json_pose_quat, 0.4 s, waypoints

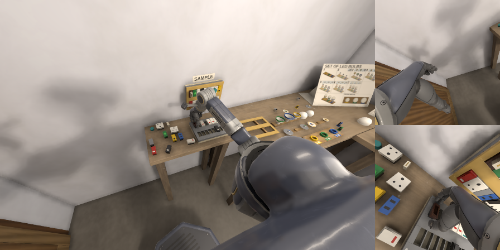R 531 -403 52, -20 6 -98, 94 -25 -21, 55, tips 15 11 124, 24 82 125, 6 82 126, -10 40 66, -22 39 59. L 389 322 314, 0 0 -100, -100 0 0, 96, tips 15 12 123, 21 -106 124, 4 -106 125, -13 -107 122, -28 -104 102. Base. Head -35 45. Camera 100 -46 587, 58 -40 -70, -57 -82 0
{"right": {"position": [0.531, -0.403, 0.052], "rotation": [0.084, -0.790, -0.605, 0.062], "gripper": 0.055, "thumb": [0.015, 0.011, 0.124], "index": [0.024, 0.082, 0.125], "middle": [0.006, 0.082, 0.126], "ring": [-0.010, 0.040, 0.066], "little": [-0.022, 0.039, 0.059]}, "left": {"position": [0.389, 0.322, 0.314], "rotation": [0.001, 0.707, -0.707, -0.001], "gripper": 0.096, "thumb": [0.015, 0.012, 0.123], "index": [0.021, -0.106, 0.124], "middle": [0.004, -0.106, 0.125], "ring": [-0.013, -0.107, 0.122], "little": [-0.028, -0.104, 0.102]}, "base": [0.000, 0.000, 0.000], "head": [-0.604, 0.778]}

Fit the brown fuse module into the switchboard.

{"right": {"position": [0.531, -0.403, 0.048], "rotation": [0.083, -0.790, -0.604, 0.062], "gripper": 0.051, "thumb": [0.015, 0.015, 0.124], "index": [0.024, 0.077, 0.125], "middle": [0.006, 0.077, 0.125], "ring": [-0.010, 0.040, 0.065], "little": [-0.021, 0.039, 0.059]}}
